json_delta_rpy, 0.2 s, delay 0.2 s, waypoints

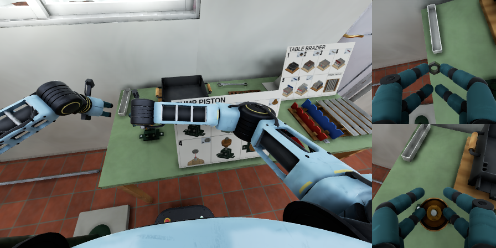R 512 136 942, 61 23 -76, 36 -93 0, 27, tips 19 -22 131, 19 22 131, -19 22 131, -19 -22 131. L 543 306 968, 58 8 -81, -12 -98 -18, 13, tips 19 15 130, 19 -14 131, -19 -9 129, -19 9 129. Base. Camera 126 -7 1379, 60 -6 -80, -10 -99 0

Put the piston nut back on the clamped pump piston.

{"right": {"position": {"x": -0.5, "y": -0.4, "z": 31.4}, "rotation": {"roll": 0.1, "pitch": 0.0, "yaw": 0.0}, "grip": 0.32, "thumb": {"thumb_x": 0.0, "thumb_y": -6.1, "thumb_z": 0.0}, "index": {"index_x": 0.0, "index_y": 7.1, "index_z": 0.1}, "middle": {"middle_x": 0.0, "middle_y": 6.1, "middle_z": 0.0}, "ring": {"ring_x": 0.0, "ring_y": -6.5, "ring_z": -0.1}}, "left": {"position": {"x": -0.3, "y": -0.3, "z": 0.3}, "rotation": {"roll": 0.1, "pitch": 0.5, "yaw": 0.0}, "grip": 0.00, "thumb": {"thumb_x": 0.0, "thumb_y": -2.9, "thumb_z": -1.1}, "index": {"index_x": -2.0, "index_y": 6.0, "index_z": -2.0}, "middle": {"middle_x": 0.0, "middle_y": -1.3, "middle_z": 0.1}, "ring": {"ring_x": 0.0, "ring_y": -0.4, "ring_z": 0.1}}, "base": {"forward": 0.1, "left": 0.2, "turn_left": 0.0}}
